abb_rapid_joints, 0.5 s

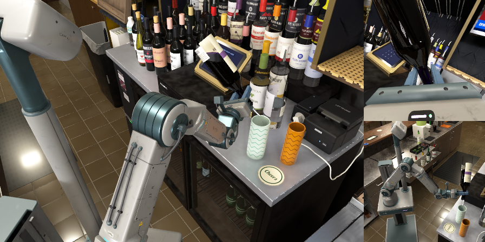R joints -68 31 -3 109 -9 -61 -22, 324 650 266, 28 94 17, 81 -33 49, 33. Torso joints 558. Camera 294 -211 839, -18 75 -64, 98 19 -5
MoveAbsJ [-67.9,31.4,-3.3,109.0,-9.2,-61.2,-22.0], vmax, fine, tool0;
g_MoveTo 33.2;
Set_torso [558.3];

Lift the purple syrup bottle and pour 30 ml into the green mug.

MoveAbsJ [-67.7,31.2,-2.8,109.1,-8.7,-61.2,-20.6], vmax, fine, tool0;
g_MoveTo 27.0;
